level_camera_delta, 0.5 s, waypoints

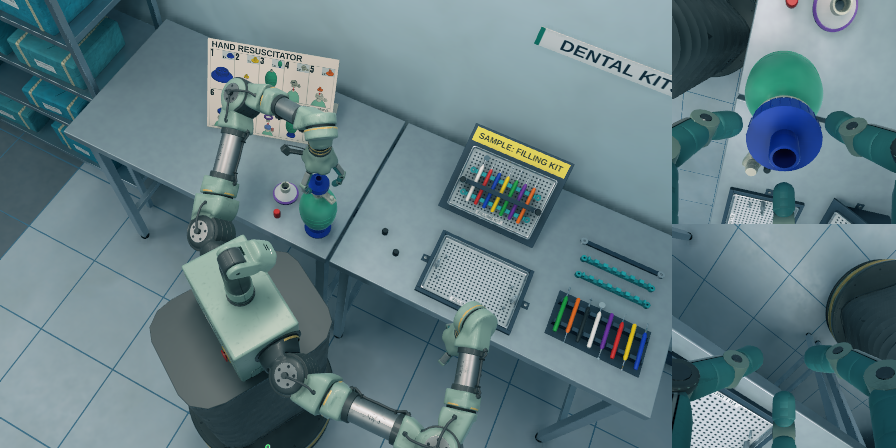R 356 1503 424, 0 100 0, -96 0 29, 35, tips 0 -26 146, 22 13 146, -22 13 147. L 5 1392 866, 0 100 0, -34 0 94, 68, tips 0 42 147, 36 -21 146, -37 -21 147. Base. Camera 1673, 3 89 46, 100 -4 0

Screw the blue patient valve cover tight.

R500500500500500500501t500500500i500500500m500500500 L499513500500433500473t500490500i492504501m509505500 B500500500
